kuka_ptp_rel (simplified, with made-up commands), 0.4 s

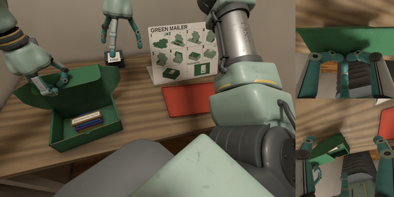R joints 123 39 -104 80 -96 119 -18, 513 -226 1085, -7 19 -98, -95 -33 0, 142, tips 0 -82 146, 71 41 146, -71 41 147. L joints 108 17 -88 87 -108 115 -39, 495 20 1018, -2 -9 -100, 30 -95 8, 10, tips 0 14 132, 10 -6 131, -11 -7 132. Torso joints 271. Base. Head -36 49. Camera 89 -47 1303, 53 -39 -75, -59 -81 0

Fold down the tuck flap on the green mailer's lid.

R: PTP_REL {A1 0.02, A2 0.04, A3 0.02, A4 0.08, A5 0.00, A6 -0.01, A7 0.05}
L: PTP_REL {A1 3.84, A2 -1.55, A3 -0.77, A4 -5.25, A5 1.73, A6 2.91, A7 -4.69}
L: GRIP(18.6)
L: SET_index({index_x 2.4, index_y -1.1, index_z 0.7})
